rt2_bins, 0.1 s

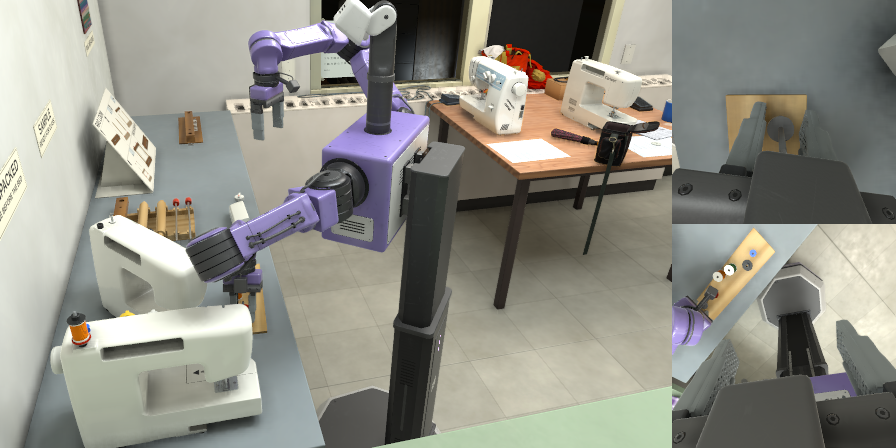R 359 1 446, 0 0 -100, 0 -100 0, 94. L 288 294 41, -13 30 -95, 92 40 0, 34. Base. Camera -374 1258 973, 34 -80 -49, -92 -40 2

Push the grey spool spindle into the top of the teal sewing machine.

0 128 128 128 128 128 128 0 128 128 128 128 128 128 255 128 128 128
